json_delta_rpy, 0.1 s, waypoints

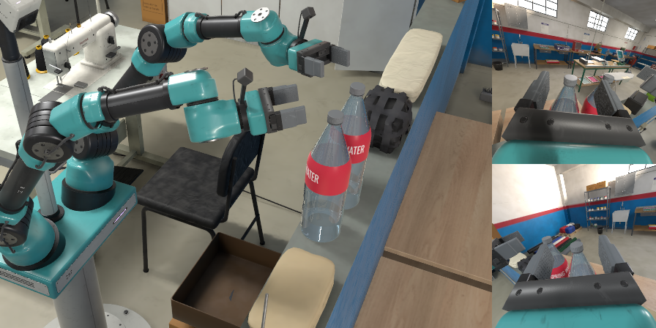R 797 -79 1521, 85 49 18, 50 -87 1, 76. L 812 139 1512, 87 -46 17, -47 -88 0, 76. Camera 1095 -1089 2185, -29 73 -62, 92 39 2

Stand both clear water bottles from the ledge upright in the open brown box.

{"right": {"position": {"x": 9.2, "y": 3.9, "z": -5.0}, "rotation": {"roll": -0.6, "pitch": -0.1, "yaw": 0.4}}, "left": {"position": {"x": 6.5, "y": -2.7, "z": -5.0}, "rotation": {"roll": 0.4, "pitch": 0.2, "yaw": -0.3}}}
